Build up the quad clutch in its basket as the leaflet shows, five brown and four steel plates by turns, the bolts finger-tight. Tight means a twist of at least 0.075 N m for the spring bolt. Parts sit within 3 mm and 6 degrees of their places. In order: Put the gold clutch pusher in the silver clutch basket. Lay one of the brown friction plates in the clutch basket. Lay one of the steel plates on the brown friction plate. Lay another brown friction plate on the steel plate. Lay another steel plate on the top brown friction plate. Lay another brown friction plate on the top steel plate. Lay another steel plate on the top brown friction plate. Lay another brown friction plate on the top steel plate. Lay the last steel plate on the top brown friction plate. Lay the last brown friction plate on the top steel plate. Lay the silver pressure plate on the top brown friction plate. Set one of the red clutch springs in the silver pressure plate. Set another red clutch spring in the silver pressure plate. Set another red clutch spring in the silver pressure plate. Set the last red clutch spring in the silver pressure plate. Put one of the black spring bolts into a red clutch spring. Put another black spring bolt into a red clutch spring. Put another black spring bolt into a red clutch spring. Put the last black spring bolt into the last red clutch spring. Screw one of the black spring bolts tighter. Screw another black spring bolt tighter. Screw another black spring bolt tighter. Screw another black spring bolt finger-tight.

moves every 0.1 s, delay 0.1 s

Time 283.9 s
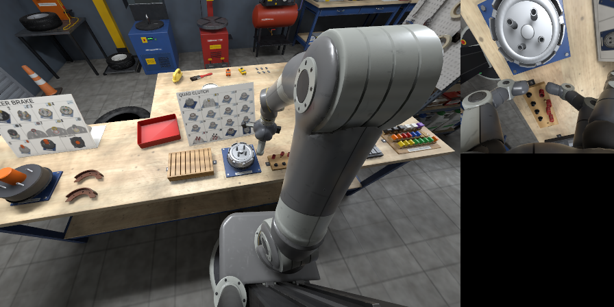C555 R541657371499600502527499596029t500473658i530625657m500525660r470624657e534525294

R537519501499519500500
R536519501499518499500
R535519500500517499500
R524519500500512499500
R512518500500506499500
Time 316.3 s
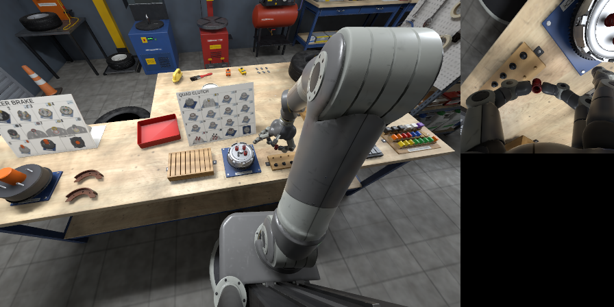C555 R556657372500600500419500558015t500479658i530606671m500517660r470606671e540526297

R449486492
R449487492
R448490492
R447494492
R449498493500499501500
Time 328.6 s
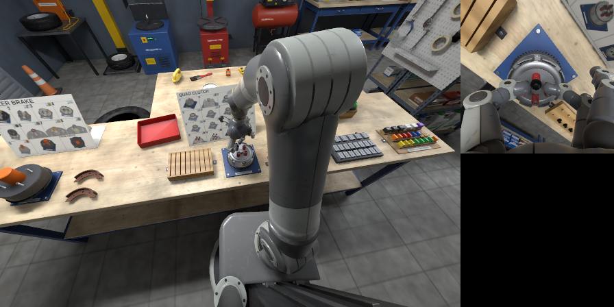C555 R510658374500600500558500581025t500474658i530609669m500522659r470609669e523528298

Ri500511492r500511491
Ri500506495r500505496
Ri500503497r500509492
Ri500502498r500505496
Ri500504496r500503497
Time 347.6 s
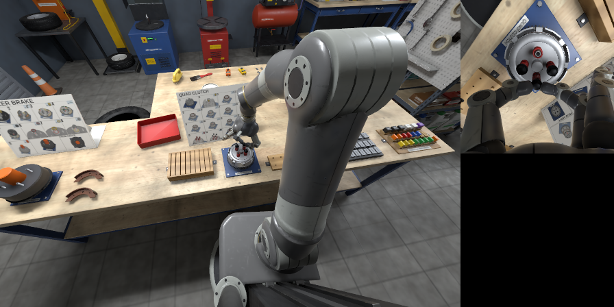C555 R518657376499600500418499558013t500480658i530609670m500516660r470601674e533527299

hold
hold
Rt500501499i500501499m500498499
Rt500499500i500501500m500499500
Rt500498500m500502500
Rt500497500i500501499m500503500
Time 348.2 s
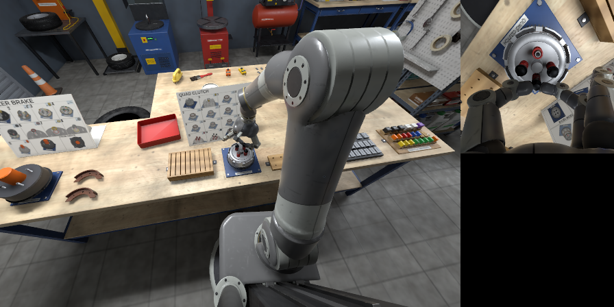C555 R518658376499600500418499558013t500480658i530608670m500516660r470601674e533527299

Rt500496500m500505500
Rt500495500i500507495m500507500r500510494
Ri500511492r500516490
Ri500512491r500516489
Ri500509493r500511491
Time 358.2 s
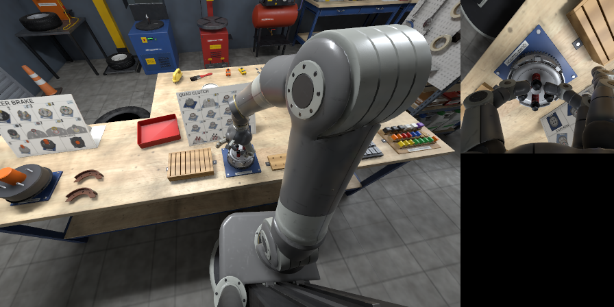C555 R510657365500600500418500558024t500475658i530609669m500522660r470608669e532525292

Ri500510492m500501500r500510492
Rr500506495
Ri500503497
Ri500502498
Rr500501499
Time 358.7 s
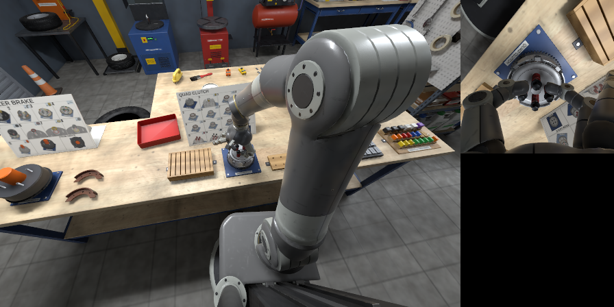C555 R510657365500600500418500558027t500473658i530623658m500524660r470624658e532525292

hold
R500498500
R500489500
R500478500
R500475499
R500479500
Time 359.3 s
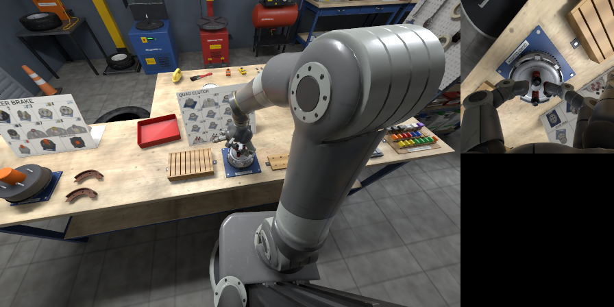C555 R510653365500600501418500558027t500474658i530624657m500524660r470624657e533524289

R500488501
hold
hold
hold
Rt500498503m500503503
Rt500484514m500516513
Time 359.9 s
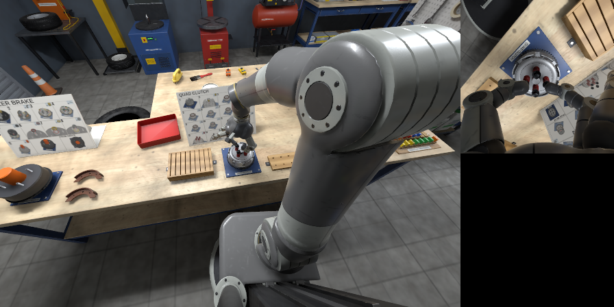C555 R510647365500600500418500558027t500473658i530624657m500524660r470624657e533523285

Rt500463520m500540520
Rt500448516m500550515
Rt500453506m500543505
Rt500468498m500528498
Rt500483496m500514497
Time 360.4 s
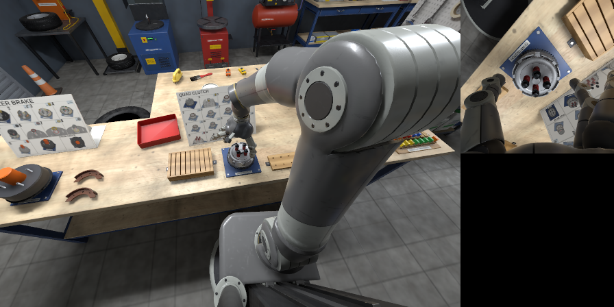C555 R510647365500600500418500558139t500418679i530624657m500581681r470624657e533523285

hold
hold
R500494501500489500500t500508500m500492500
R500490504500476500500t500512500m500488500
R499492507500464500500t500510499m500489500
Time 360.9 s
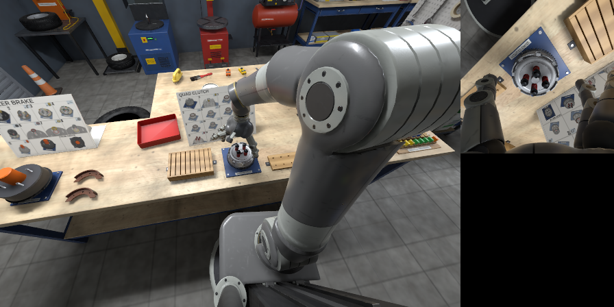C555 R510644366500600501409500542143t500415677i530624657m500582679r470624657e534523285

R498498508499456500500t500508498m500490499
R498500509499452500500t500507499m500489499
R499500511500452500500t500507500m500489500
R499500510500452500500t500507500m500488500
R499500510500452500500t500508500m500487500
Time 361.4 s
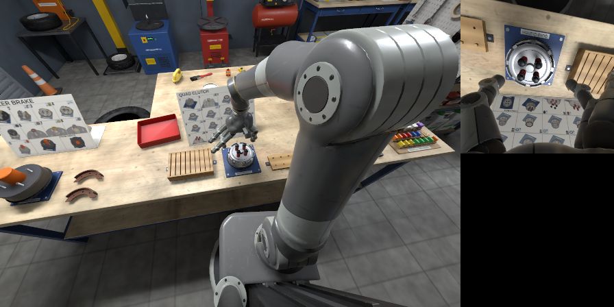C555 R510644370500600500407500464118t500425676i530624657m500566678r470624657e534524289

R499500508500457500500t500508500m500488500
R499500506501465500500t500508500m500488500
R499500503501477500500t500509500m500488500
R500500501500490500500t500509500m500488500
Rt500510500m500488500
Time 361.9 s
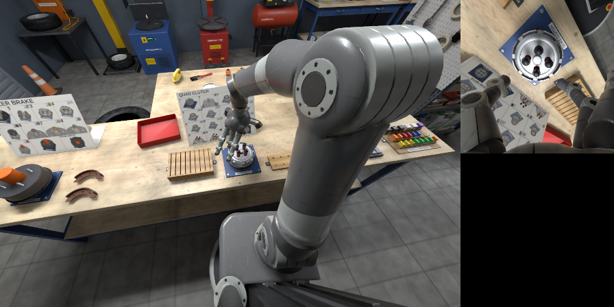C555 R509644373500600500447500415087t500437676i530624657m500547678r470625657e535524292

Rt500510500m500488500
R500500500t500510500m500488500
Rt500509500m500488500
Rt500511500m500488500
Rt500512500m500489500
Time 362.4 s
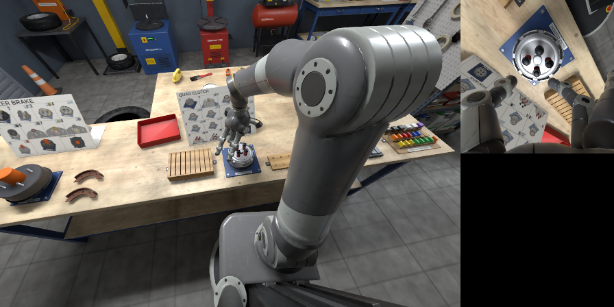C555 R509644374500600500448500415052t500452676i530624657m500527678r470625657e535525292

Rt500512500m500495500
Rt500513500m500496500
Rt500513500
Rt500513499m500498500
Rt500506500
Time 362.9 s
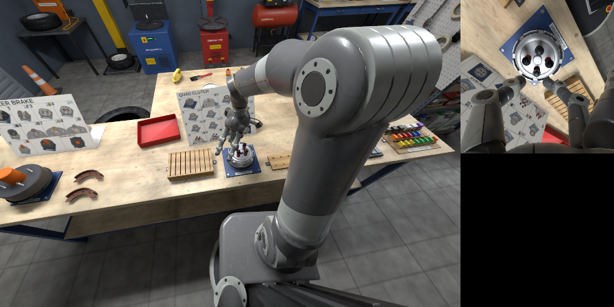C555 R509644374500600500448500415027t500470676i530624657m500520678r470625657e535525292

Rt500507498i500498502m500489496r500497502
Rt500504500i500501500m500499500r500501500
Rt500503500m500501501
Rt500508498i500498501m500491497r500498502
Rt500503500i500500499m500503500r500500501
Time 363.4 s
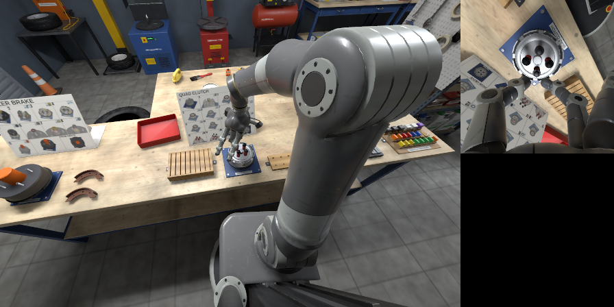C555 R509644374500600500448500415018t500476676i530624657m500517678r470625657e535525292

Ri500502498m500504501
Rr500501499
hold
R500501500i500505496r500502498
R499508500
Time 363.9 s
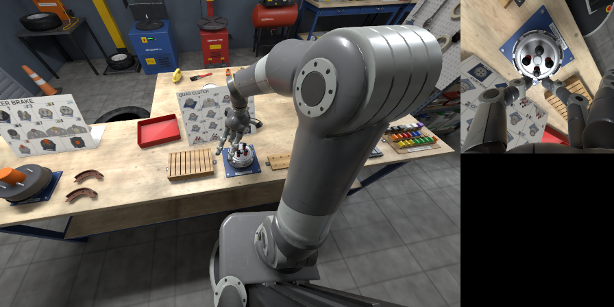C555 R509644374500600500448500415017t500478676i530622659m500519678r470622660e535525292

R499516501i500502498
R499518501
R500515500
R501511500501500500500
R500508500t500504500m500496500r500502498
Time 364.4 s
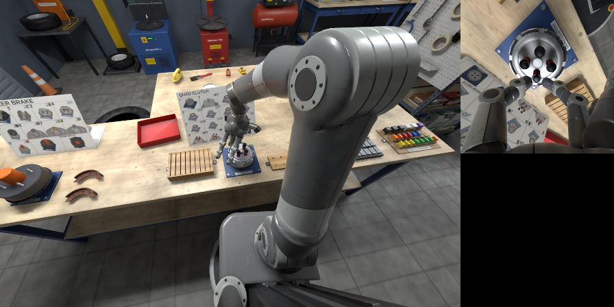C555 R509652374500600500448500415017t500478676i530625657m500519678r470623659e534526297

R500504500m500495500
Rt500504500m500495500
Rt500499500m500495500
Rt500503499i500498501m500495498r500502498
Rt500506497i500494505m500490495r500499501
R500500500500502500500t500505498i500493506m500494497r500497503
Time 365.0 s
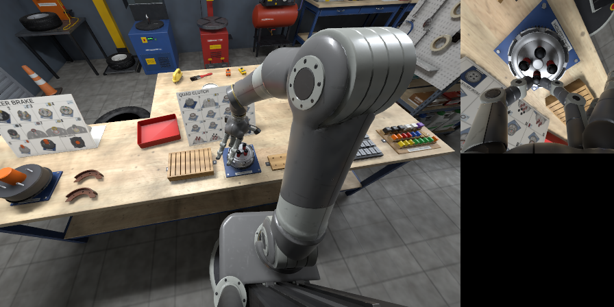C555 R509653374500600500447500415011t500481676i530624657m500515679r470622660e534526297

R500500500500512500500t500506499i500494505m500494498r500497503
R500500501500524500500t500506498i500492506m500493497r500496503
R500500501500537500500t500507498i500492506m500491497r500496503
R500500500500546500500i500492505m500490496r500497502
R500500500500550500500t500508497i500492505m500489496r500499501
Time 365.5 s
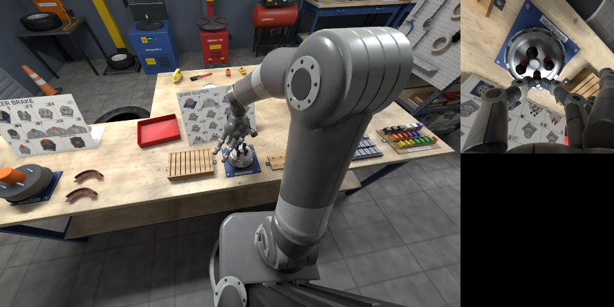C555 R509653374500600500421500438009t500482676i530613666m500514678r470614666e533526297

R500500500500550500500i500492505m500488495r500499500
R500500500500550500500t500509497i500492505m500487495r500499500e491500498
R500500500500551500500i500492504r500499501
R499500500501551500500
R500500500500550500500i500495502m500487495r500502498
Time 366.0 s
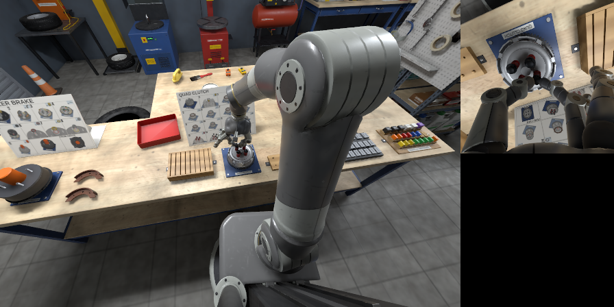C555 R509653374500600500405500530008t500482676i530601673m500513677r470606672e530526297

R500500500500550500500
R500501501500551500500t500509496i500497502
R500500500500550500500
R500500500500550500500
R500501500501551500500
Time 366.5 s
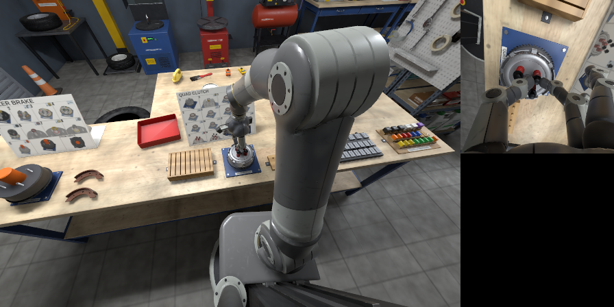C555 R509653374501600500471500596008t500482676i530596676m500513678r470602674e527526296

R500500500501551500500
R500500500500550500500
R499501501500550500500
R499500500501550500500
R500500500501550501500
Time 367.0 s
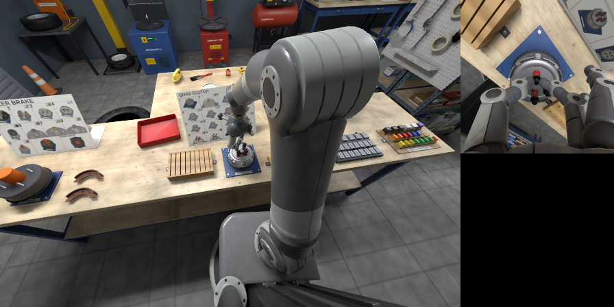C555 R509653374501600500563499578008t500482675i530595677m500513678r470602674e524527295

R500501500500551501500
R500501501500551500500
R500501500500550500500
R500501500500550500500
R500501500500550500500
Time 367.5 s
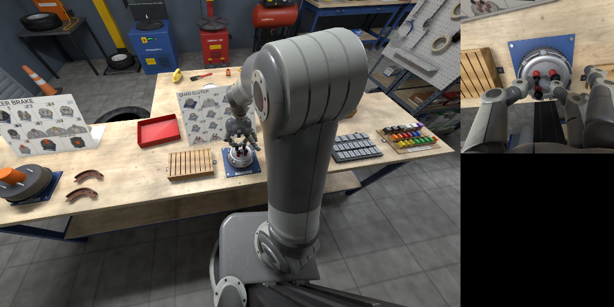C555 R509653374500600500598500482008t500482675i530595677m500514678r470602674e520527294

R499501500501551500500
R500501500501551500500e488502497
R500501501500550500500
R499501501500544500500
R500501500501535500500m500487495r500506497
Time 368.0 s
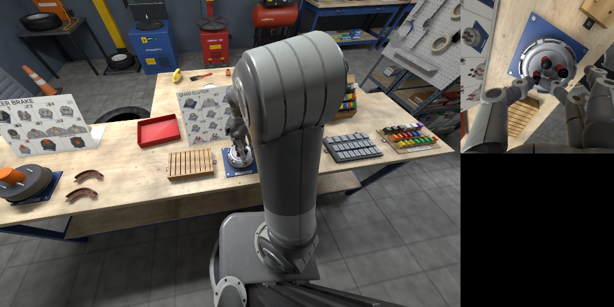C555 R509653374501600500542500409008t500483675i530595677m500514678r470602674e515528293

R500501500501522500500t500504499m500494498r500503498
R500501500500509500500t500499500m500501500r500499500
Rt500498500m500502500r500496503
R500501500t500497500m500503500r500495503
Rt500497500m500503500
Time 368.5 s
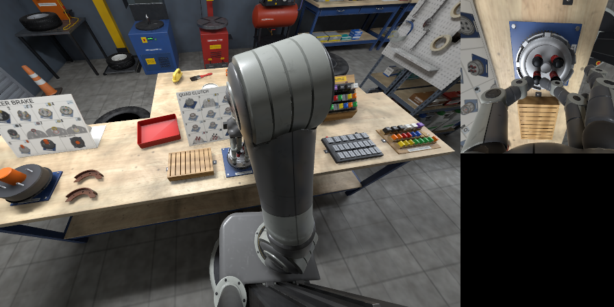C555 R509653374501600500515500401010t500481675i530595677m500514678r470603673e513528292

Rt500498500i500504498m500504500r500501499
Ri500505497m500505501r500504498
Rm500506501
R500496499
R500490499t500501500m500507502r500502499
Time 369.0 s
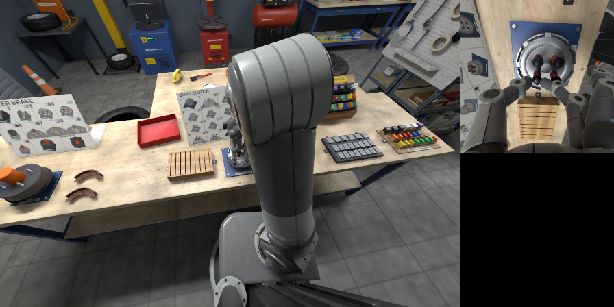C555 R509653374501600500515500401013t500479676i530599674m500515677r470604673e513528293

R501487499500492500500i500501500
R502488499500481501500t500500501i500510495m500500501r500509494
R504492499500469501500t500499500i500517490m500498499r500512492
R505497498500458500500t500499500i500516489m500498499r500515488
R506500497500452500500i500512491r500510492
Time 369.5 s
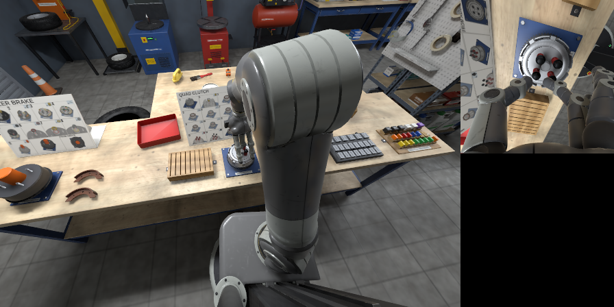C555 R510648373500600500542500409018t500479676i530609669m500521679r470611668e518526290

R506500496500451500500i500509493r500509493
R508500495500451500500i500506495r500509492
R508500494500451500500i500503497r500505496
R508500495500451500500i500502498r500504497
R508500494500452500500i500504497
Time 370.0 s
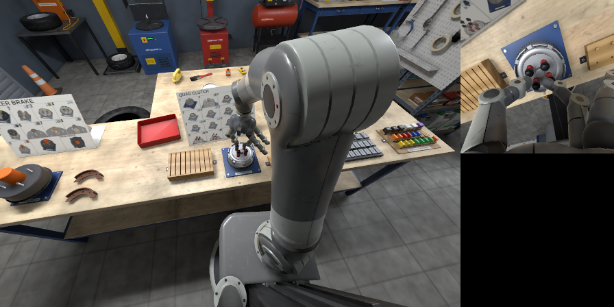C555 R514648371500600500599500490018t500479676i530622660m500520678r470623658e525524288

R508500494500453500500
R508499495500453500500i500502498r500501499
R507500495500453499500
R506500495500453499500
R506500496500454500500
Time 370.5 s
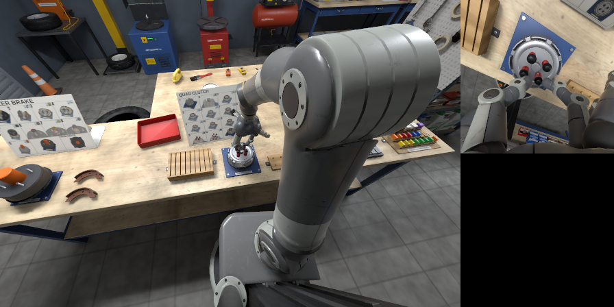C555 R518648368500600501569499572018t500479676i530625657m500520678r470623658e529523286

R505500497499453500500
R503500498499452500500
R502500499500452500500
R501500499500451500500
R500500499500451500500
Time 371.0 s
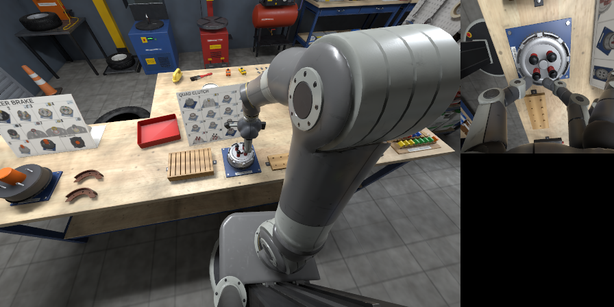C555 R520648366500600500484500599018t500479676i530625657m500520678r470623658e531523285

R500500500500451500500
R500500500500451500500
R500500500500451500500
R500500500500451500500
R500500499500451500500
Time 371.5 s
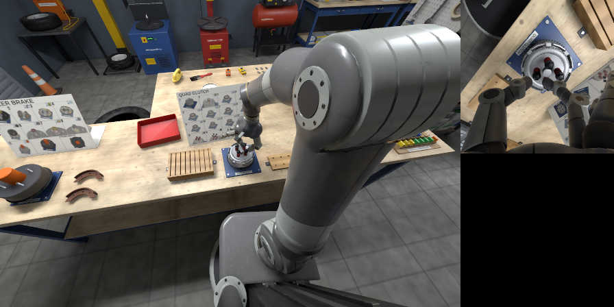C555 R520648366500600500410500544018t500479676i530625657m500520678r470623658e532523285

R500500499500451499500
R500500499500451499500
R500500500500451500500
R500500500500452500500
R500499500500460500500
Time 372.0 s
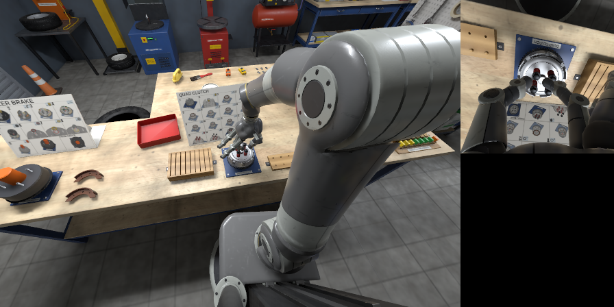C555 R520648366500600500412500453018t500479676i530625657m500520678r470623658e533523285

R500500500500470500500
R500500500500483500500
hold
hold
R501507500
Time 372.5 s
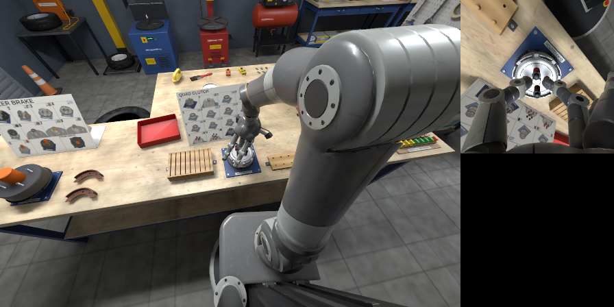C555 R520648366500600500436500423018t500479676i530625657m500520678r470623658e534523285

R501513501500500500500
R500513501
R500509500t500504500m500496500
Rt500505500
Rm500496500
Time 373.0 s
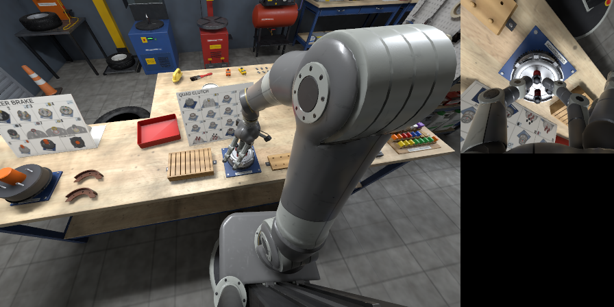C555 R520653366500600500436500423017t500479676i530625657m500519678r470623658e533524289

R500500500t500499500m500496500
Rm500496500
R500500500t500502499m500499499
Rt500507498i500497503m500494498r500499500
Rt500511496i500493506m500489495r500495504
R500500500500502500500t500511496i500493506m500487494r500492506
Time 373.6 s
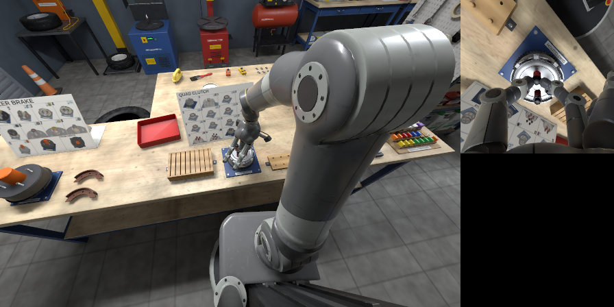C555 R520653366500600500436500423009t500482676i530622659m500514678r470619662e533524289

R500500500500512500500i500492506m500487494r500493505e495500500
R500500500500523500500i500492506m500487495r500496503
R499500500500535500500i500492506r500499501
R500500500500545500500i500492505
R499500500500549500500i500492505r500500499
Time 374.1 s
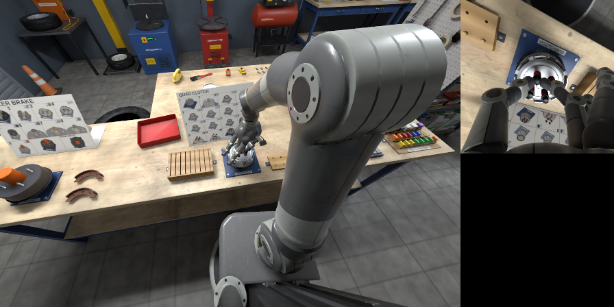C555 R520653366500600500410500457008t500483675i530611668m500514677r470608670e531524289

R499500501500549500500i500492505
R500500501500549500500i500492504r500499501
R500500501500549500500r500493504
R500500501500549500500
R500500501500549500500i500495502r500497502
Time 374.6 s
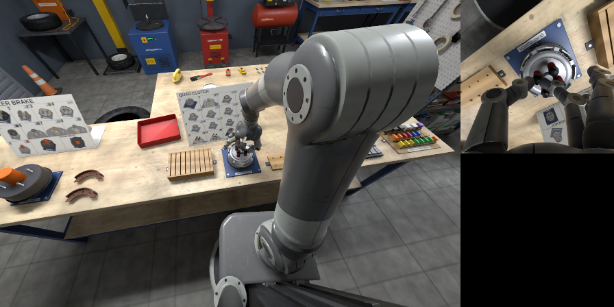C555 R520653366500600500412500548008t500483675i530599674m500514677r470604673e530524289

R500500501500549500500r500498501
R500500501500549500500
R500500501501549500500r500499500
R500500501501549500500r500499500
R500500500500549500500r500498501
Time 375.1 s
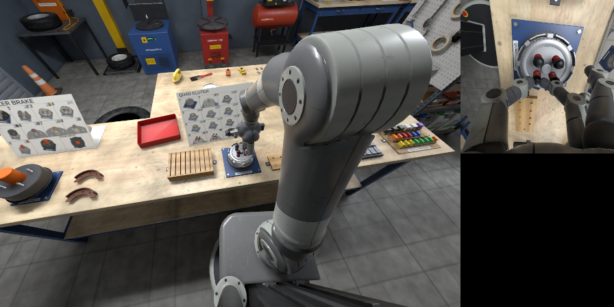C555 R520653367500600500498500600008t500483676i530595676m500514677r470600674e528524288

R500500501500549500500
R500500501500549500500r500497501
R501500500500549500500e493501499
R501500500500549500500
R500500500500549500500r500498501
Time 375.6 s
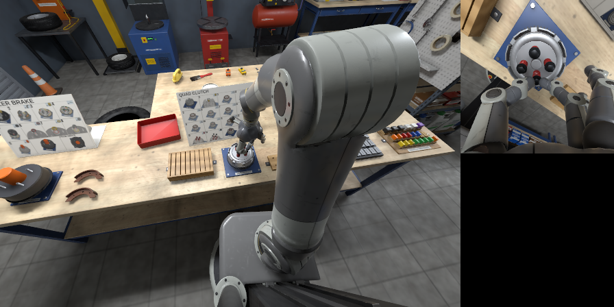C555 R520653366500600500574500568008t500483675i530595676m500514677r470596676e526524288

R500500500500549500500
R500500500500549500500
R500501500501549500500
R500501500501549500500
R500500500500549500500
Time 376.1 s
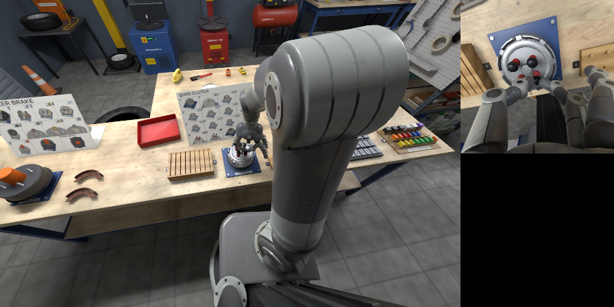C555 R520653366500600500596500471008t500483675i530595676m500514677r470595676e523524287

R500501500500549500500
R500501500500550500500
R500500500500550500500e489502499
R500501500500544500500
R500501500500533500500t500508497m500488495
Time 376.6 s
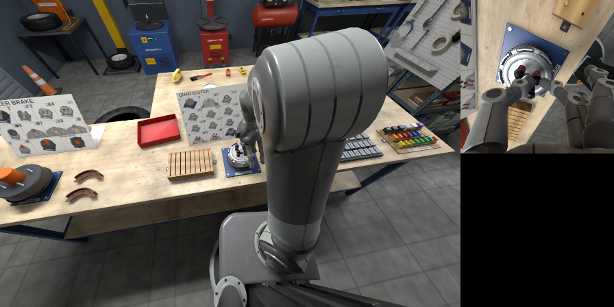C555 R520653366500600500534500406008t500483675i530595676m500514677r470595677e519525287

R500500500500520500500t500504499m500495498
Rt500499500m500501500
R500501500500501500500t500498500m500501500
Rt500497500m500502500
Rt500497500m500502500
Rt500497500
Rt500496501
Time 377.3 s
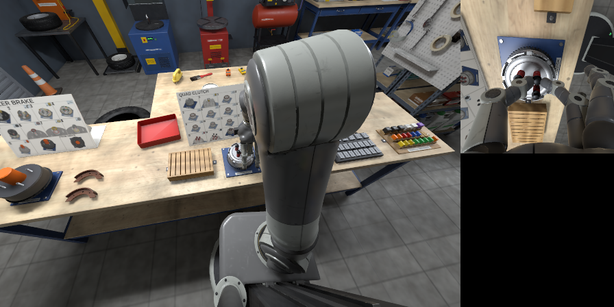C555 R520653366500600500517500401012t500482675i530595676m500517678r470595677e518525287

R500500500t500496501
R500495500
R500489501t500495501
R501487501500492500500
R500488501500481500500t500499500i500513493m500501500r500514493
R500493503500469500500t500501500i500517491m500502500r500517491
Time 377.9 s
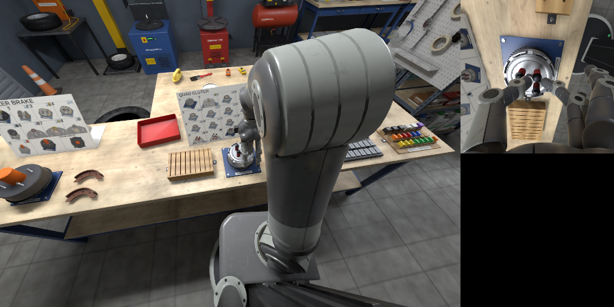C555 R520650366500600500522500402017t500477676i530595676m500518678r470595677e521524285

R500498504500459500500i500517490r500516490
R500500504500454500500i500515490r500513491
R499500505500452500500i500513490r500512491
R499500506500452500500r500510492
R499500507500452500500i500505495r500506495
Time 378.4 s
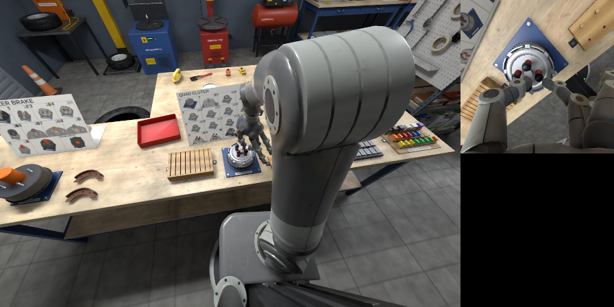C555 R520648368500600500583500445018t500478676i530619662m500519678r470619662e523524286

R499500507500452500500
R500500507500453500500
R499500507500453500500i500501499r500501499
R499500507500452500500
R499499506500452500500
